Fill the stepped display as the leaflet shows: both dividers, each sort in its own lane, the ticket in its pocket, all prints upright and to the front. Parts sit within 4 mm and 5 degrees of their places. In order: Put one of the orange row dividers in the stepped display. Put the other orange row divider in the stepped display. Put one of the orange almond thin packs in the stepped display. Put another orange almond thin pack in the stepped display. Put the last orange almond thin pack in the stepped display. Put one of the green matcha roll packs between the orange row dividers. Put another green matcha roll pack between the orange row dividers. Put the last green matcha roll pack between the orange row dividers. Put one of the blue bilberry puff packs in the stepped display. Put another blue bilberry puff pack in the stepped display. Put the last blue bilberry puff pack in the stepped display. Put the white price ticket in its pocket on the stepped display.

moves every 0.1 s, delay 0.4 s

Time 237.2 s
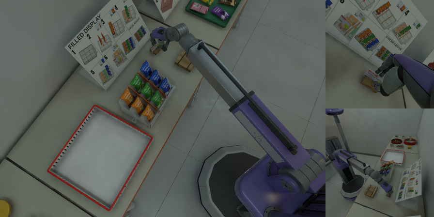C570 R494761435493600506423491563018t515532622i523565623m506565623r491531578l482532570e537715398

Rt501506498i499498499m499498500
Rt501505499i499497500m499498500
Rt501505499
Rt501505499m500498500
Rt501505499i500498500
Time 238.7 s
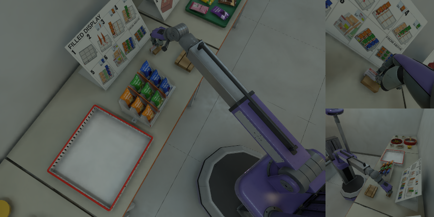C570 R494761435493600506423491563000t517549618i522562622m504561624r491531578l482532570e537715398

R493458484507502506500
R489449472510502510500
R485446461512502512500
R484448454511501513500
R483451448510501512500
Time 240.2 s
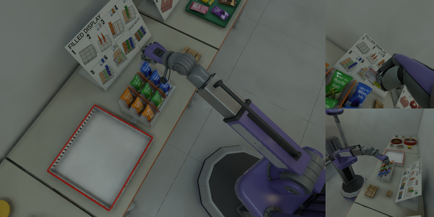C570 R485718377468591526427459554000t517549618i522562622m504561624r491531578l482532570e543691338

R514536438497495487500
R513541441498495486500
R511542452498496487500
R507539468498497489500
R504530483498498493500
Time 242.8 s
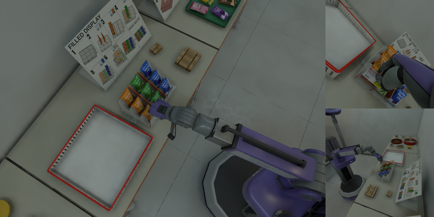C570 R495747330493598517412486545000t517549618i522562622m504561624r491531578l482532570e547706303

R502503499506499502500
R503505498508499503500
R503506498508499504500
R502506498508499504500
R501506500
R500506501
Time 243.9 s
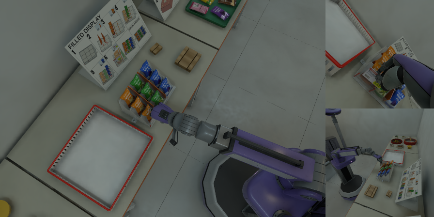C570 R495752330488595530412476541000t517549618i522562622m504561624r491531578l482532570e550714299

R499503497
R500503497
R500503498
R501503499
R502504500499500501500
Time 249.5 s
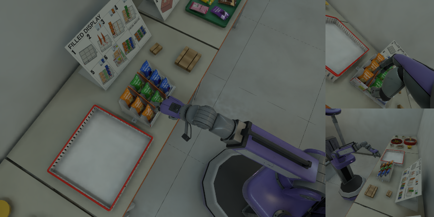C570 R503729326481597519414475544050t515515622i524580623m506580623r491531578l482532570e560695299

done
